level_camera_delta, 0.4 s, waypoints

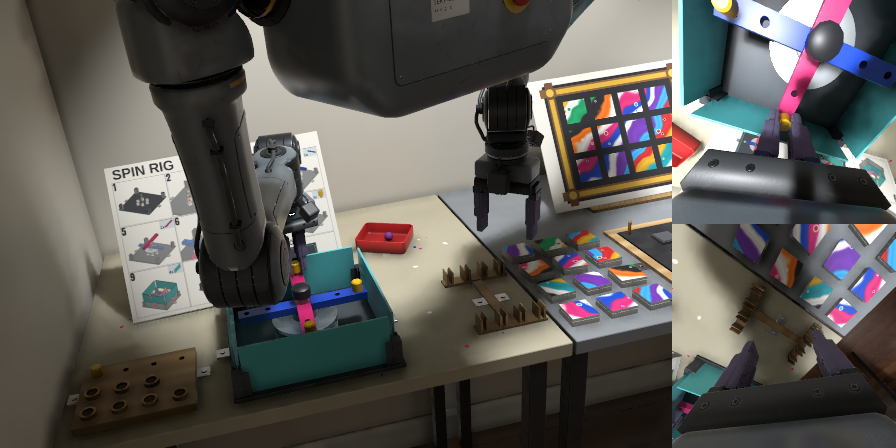R 238 511 1014, 0 100 0, 83 0 -55, 76. L -137 558 1040, 0 100 0, -93 0 -37, 16. Base. Camera 645, -5 42 90, 99 11 0

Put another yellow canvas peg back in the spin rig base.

L500507500500500500514
